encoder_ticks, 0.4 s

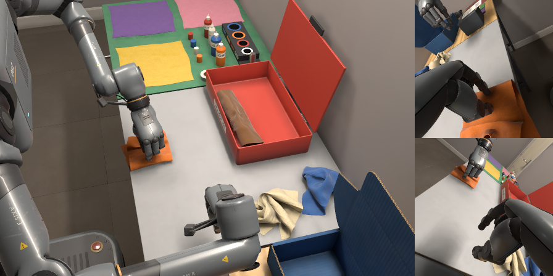R joints 12 61 -15 84 -76 77 96, 485 -298 108, 2 8 -100, 13 99 8, 20, tips 17 21 124, 26 71 125, 6 44 75, -13 41 66. L joints 37 58 -77 128 40 -41 12, 379 20 29, -1 1 -100, -30 95 1, 5, tips 17 -31 124, 25 -62 125, 6 -44 75, -13 -40 66. Torso joints 691. Base. Camera 300 -844 971, 20 67 -72, 96 -28 1
2180,2740,1876,3000,1180,2928,3138,20,17,21,124,26,71,125,6,44,75,-13,41,66,2468,2709,1168,3508,2507,1578,2185,5,17,-31,124,25,-62,125,6,-44,75,-13,-40,66,691,0,0,2048

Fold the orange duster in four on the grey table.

2180,2740,1876,3001,1180,2928,3139,20,17,22,124,26,71,125,6,43,74,-13,41,67,2461,2703,1165,3498,2499,1585,2182,5,17,-31,124,25,-62,125,6,-44,74,-13,-40,66,691,0,0,2048
